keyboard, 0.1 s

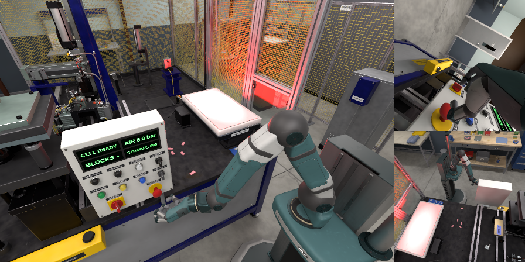R -156 691 457, -75 29 59, -61 4 -79, 29, tips 15 14 109, 17 72 108, 6 43 74. Base. Camera 871, -1 58 81, 100 1 0

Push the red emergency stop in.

> x6 thumb 0 2 0 index 0 -2 0
